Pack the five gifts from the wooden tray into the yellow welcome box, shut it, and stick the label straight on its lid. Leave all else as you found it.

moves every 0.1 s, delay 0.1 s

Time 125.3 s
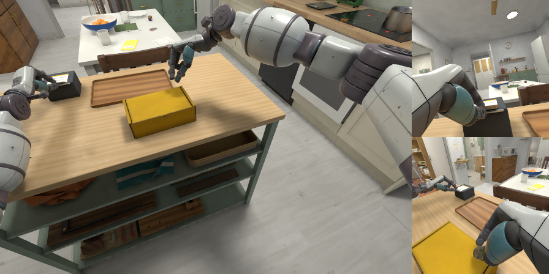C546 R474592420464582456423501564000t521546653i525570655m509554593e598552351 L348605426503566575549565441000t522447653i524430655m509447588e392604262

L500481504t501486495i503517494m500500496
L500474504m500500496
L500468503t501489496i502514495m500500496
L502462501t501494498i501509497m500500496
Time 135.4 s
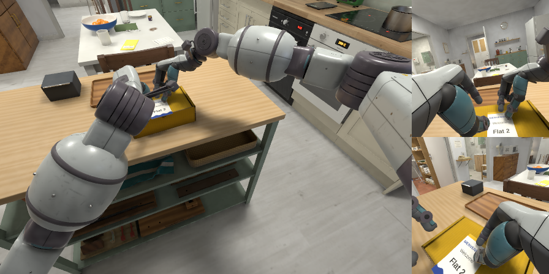C546 R460603405463582456424501565003t518539655i524571655m509554593e597556351 L454584377505581559560545433020t521470653i523414654m509446593e407621258

R499500486t503505499 L460486467t500511500i499490500e467496471
R500500485t503505499 L458487472e468494471
R500501488t503504499 L464490478t500504500
R499504494 L474493484
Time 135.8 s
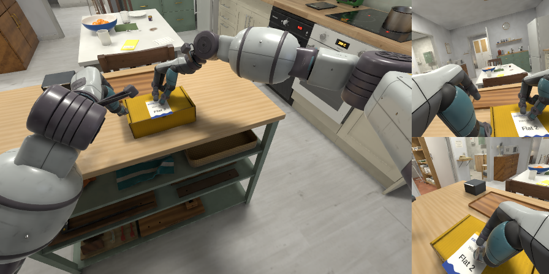C546 R460603400463582456424501565000t520543654i524571655m509554593e600555351 L440579365505581559559545433036t521481653i521403654m509446593e394619246

R499506499 L486497491
R500507500
Rt500501500
R500505500 L500500501
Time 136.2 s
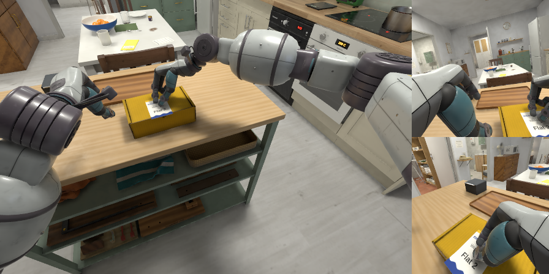C546 R460604398463582456424501565000t522545653i524571655m509554593e601556350 L432577361505581558559545433038t521482653i521402654m509446593e389618241

R499502500t498500500
R499498500
R501496494t497500500e505494499
R504497483e513493496
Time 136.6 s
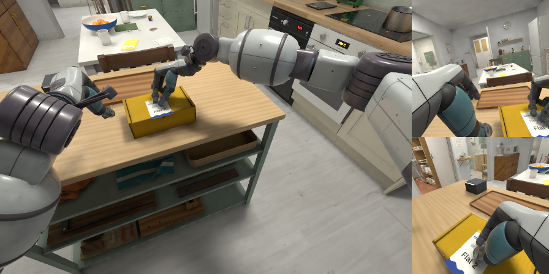C546 R460603398464582455424501565000t522546653i524571655m509554593e601556350 L432577361505581558559544433038t521482653i521402654m509446593e389618241

R506499480t500499500
R504503488t501500500 L501500499
R501504497
R499507501
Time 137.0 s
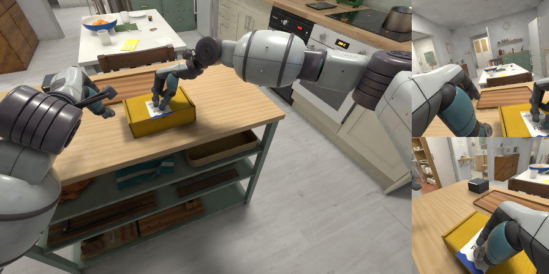C546 R462603392463582456424501565000t521546653i524571655m509554593e605554349 L432577361505581558559545433038t521482653i521402654m509446593e389618241

R500506501
hold
Rt498500500
Rt497499500
hold
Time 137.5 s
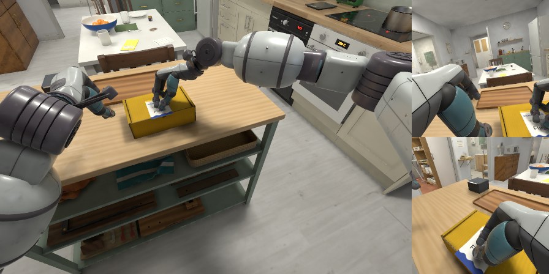C546 R462604392463582456424501565000t524546653i524571655m509554593e605555349 L432577361505581558559545433038t521482653i521402654m509446593e389618241

Rt496499500
hold
Rt495499500
R499503500t495496500i500502500
R500494500t495492500i499506500
R503482500t495487499i499509500
R514468501t499487500i499510500e514485496
R528460502t502489500i499511500e523481492
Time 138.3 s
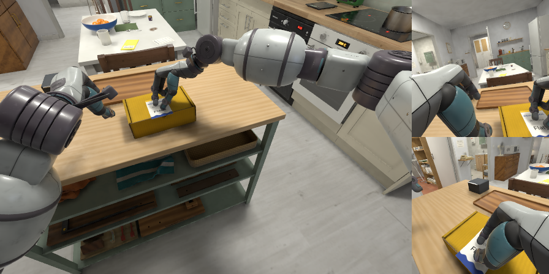C546 R462602392464582455424501565003t519541653i524574655m509554593e605553349 L432577361505581558559544433038t521482653i521402654m509446593e389618241

R539461502t503491500i499511500e529483488
R544467503t502491500i498511500e533487484
R545472503e532490483
R542474503e528491484
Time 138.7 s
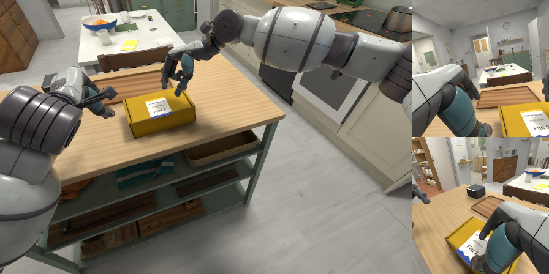C546 R477585393463582456424500565026t521526653i522590655m509554593e617547344 L432577361505581558559545433038t521482653i521402654m509446593e389618241

R531480502i500501500e520492488
R519487501
R509495500
hold
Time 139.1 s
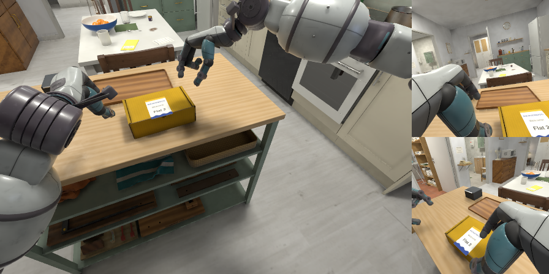C546 R489577394463582456424500565031t521523653i522593655m509554593e626543339 L432577361505581558559545433038t521482653i522402654m509446593e389618241

hold
hold
R498502502t500502500i500498500 L503502500501500501500t500497500i500502500
R496505504t500505500i500495500 L508505501502501501500t500493500i500505500
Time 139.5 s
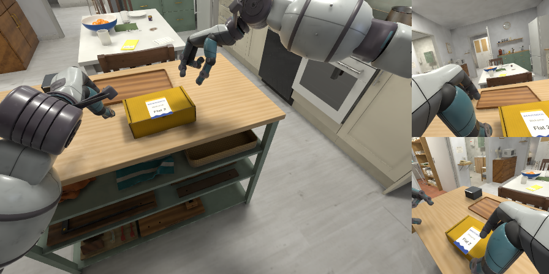C546 R491576394463582456424501565031t521523653i522593655m509554593e626543339 L432577361505581558559544433038t521482653i521402654m509446593e389618241

R493511507 L515511503503501501500t500491500i500508500
R491515510t500504500i500495500 L521515505505501502500t500490500i501510500e511512496
R489518513t500503500i501495500 L527521507507501503500t500499500i500502500e515515494
R487520514500499500500t500503500i501495500 L531523508508501503500t501494499i501506499m500500498e519518493
